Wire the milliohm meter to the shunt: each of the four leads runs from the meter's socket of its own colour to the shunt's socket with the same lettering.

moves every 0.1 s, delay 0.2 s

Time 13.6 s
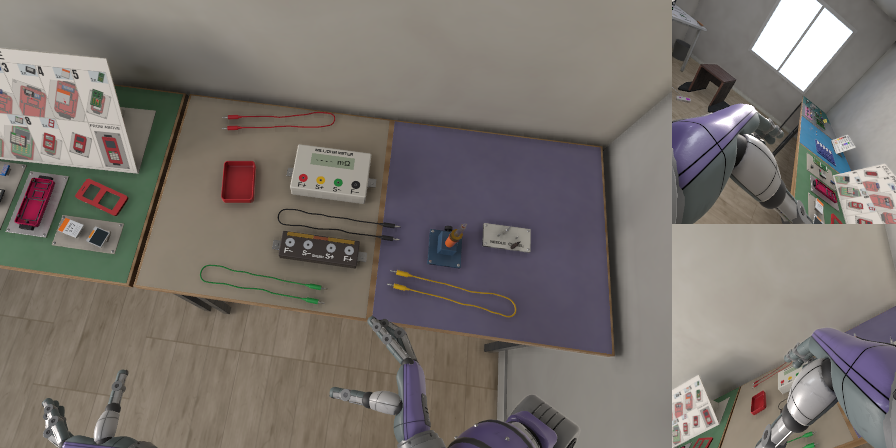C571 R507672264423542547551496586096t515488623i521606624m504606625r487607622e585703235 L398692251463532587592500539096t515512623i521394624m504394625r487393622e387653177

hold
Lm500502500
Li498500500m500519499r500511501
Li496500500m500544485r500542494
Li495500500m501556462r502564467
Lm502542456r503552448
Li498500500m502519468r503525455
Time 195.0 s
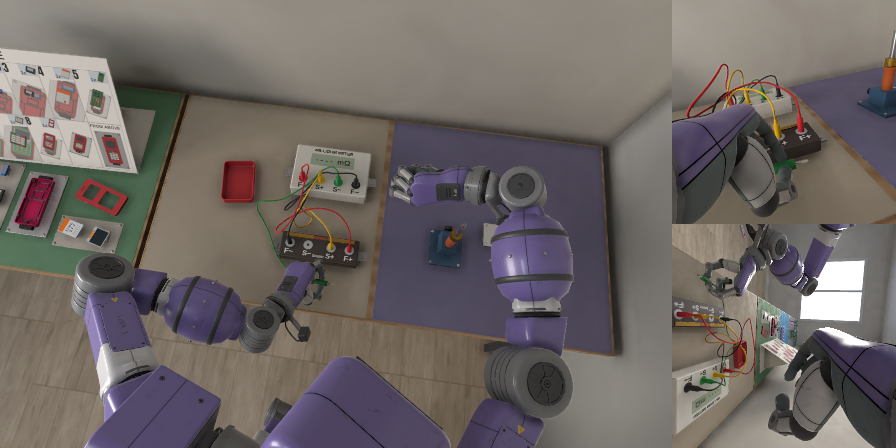C571 R532692350462559571409492458010t518529606i517565608m506543574r490540566e568669256 L491752309547587513488521403001t518466607i519444608m507456566r490458558e395696295

L500494502504503504500t499493496i501508495m500500499r500500499
L499490503506505507500t500493496m500500498r500500498e503492505
L498488503509507510500t500491496i502509495
L498486503511508512500r500499498
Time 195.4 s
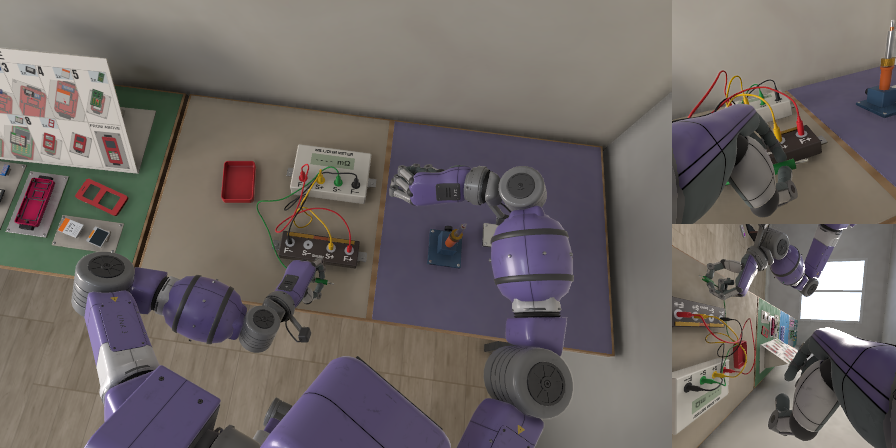C571 R532692350462559571409492458010t518529606i517565608m506543574r490540566e568669256 L491750310543589516483525405001t518466606i519444608m507455565r490458558e395694296

L498486504511508512500m500499499
L498487504511509512500
L498490504511509512500
L498493504511509513500
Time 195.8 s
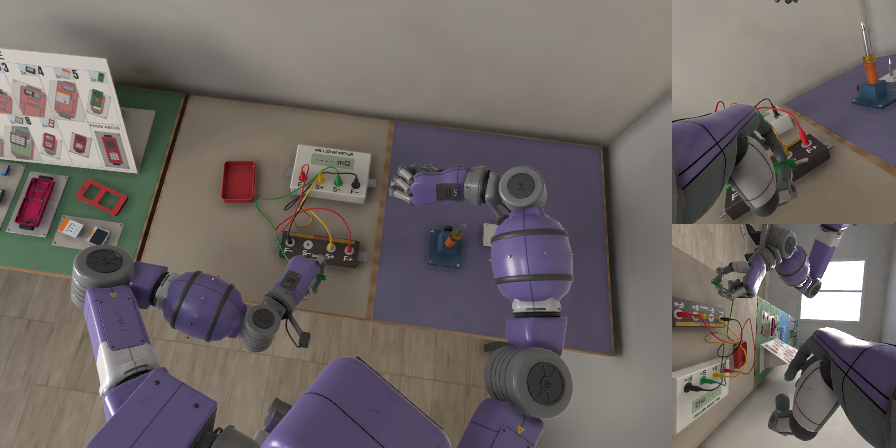C571 R532692350462559571409492458010t518529606i517565608m506543574r490540566e568669256 L490744312529592526466535413001t518466607i519444609m507455563r490457556e396691298

L498496503511509512500e503494504
L498497503511509512500
L497497504511509512500
L497498504511509513500
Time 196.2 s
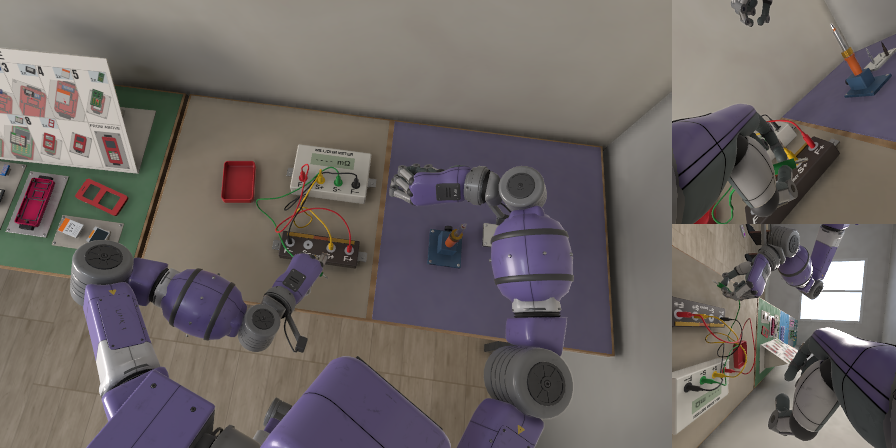C571 R532692350462559571409492458010t518529606i517565608m506543574r490540566e568669256 L488742314518591537450541423001t518466607i519444609m507455563r490457556e397689299

L498498504511508512500
L498499503512509512500
L497498503512509512500
L497498504511509512500e501493503
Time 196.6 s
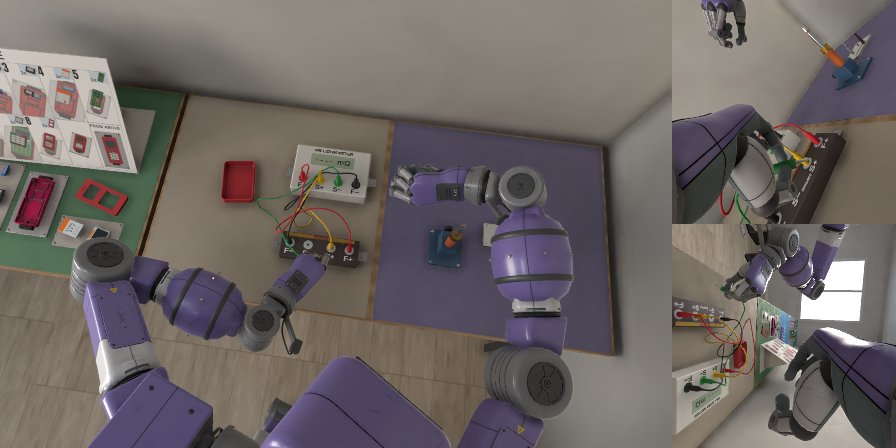C571 R532692350462559571409492458010t518529606i517565608m506543574r490540566e568669256 L487741316507586550433541438001t518466607i519444609m507455563r490457556e397688300

L497498504511509512500e501494502
L497498503511509513500e500496501
L496499503511509513500
L497499504511509512500
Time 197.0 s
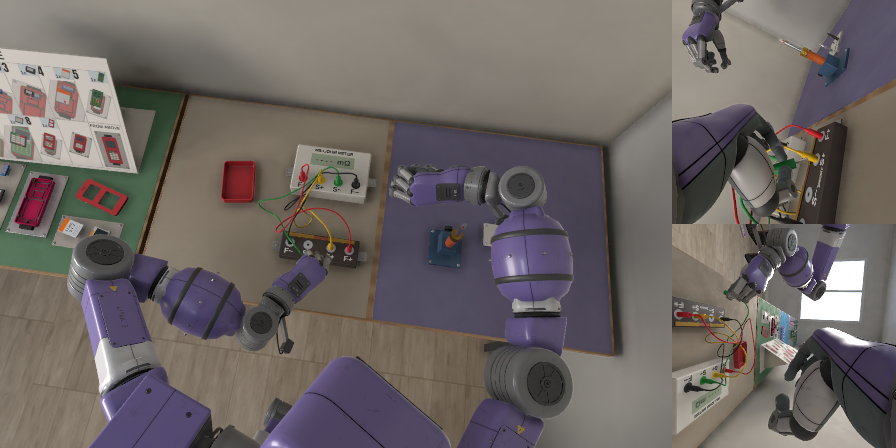C571 R532692350462559571409492458010t518529606i517565608m506543574r490540566e568669256 L485740318499576565417535457001t518466607i519444609m507455563r490457556e397686300

L497499504511508512500
L497498504511508512500
L496499504511509512500
L496500504512509512500e498495500
